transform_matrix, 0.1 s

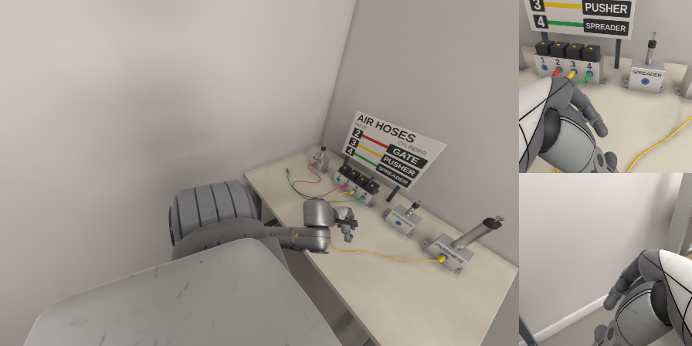R 505 -273 909, 37 44 -82, 77 -64 0, 10, tips 17 32 122, 18 70 124, 7 47 80, -11 44 72. L 503 272 910, 37 -44 -82, -77 -64 0, 10, tips 17 -32 122, 18 -70 124, 7 -47 80, -11 -44 71. Base. Head 70 41. Camera 81 78 1484, 25 71 -66, 94 -34 0
right matrix: 0.526 0.767 0.368 0.505 0.629 -0.642 0.439 -0.273 0.573 0.000 -0.820 0.909; gripper: 0.010; thumb: 0.017 0.032 0.122; index: 0.018 0.070 0.124; middle: 0.007 0.047 0.080; ring: -0.011 0.044 0.072
left matrix: 0.528 -0.766 0.367 0.503 -0.625 -0.643 -0.443 0.272 0.575 0.004 -0.818 0.910; gripper: 0.010; thumb: 0.017 -0.032 0.122; index: 0.018 -0.070 0.124; middle: 0.007 -0.047 0.080; ring: -0.011 -0.044 0.071
base: 0.000 0.000 0.000
head: 1.225 0.719

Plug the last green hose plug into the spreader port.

right matrix: 0.526 0.767 0.368 0.505 0.629 -0.642 0.439 -0.272 0.572 0.001 -0.820 0.909; thumb: 0.016 0.031 0.122; index: 0.017 0.070 0.124
left matrix: 0.528 -0.766 0.367 0.504 -0.625 -0.643 -0.443 0.273 0.575 0.004 -0.818 0.910; gripper: 0.011; thumb: 0.017 -0.031 0.123; ring: -0.011 -0.044 0.070
base: 0.006 0.016 0.121
